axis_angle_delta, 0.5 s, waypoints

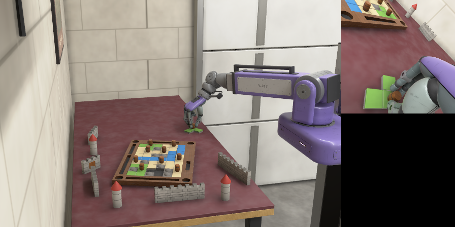R 406 -402 29, 0 0 -100, 99 13 0, 13, tips 15 32 122, 24 61 123, 7 60 123, -8 31 78, -18 32 70. Base. Camera 909 1298 672, -22 -92 -32, -97 23 -1

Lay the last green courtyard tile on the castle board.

position: 0.8 0.5 1.7; gripper: 0.0; thumb: 0.1 1.3 -0.5; index: -0.1 -0.5 -0.2; middle: -0.1 -0.6 -0.3; ring: 0.0 -0.2 -0.7; little: 0.2 -0.1 -0.7
base: 0.0 0.0 0.0
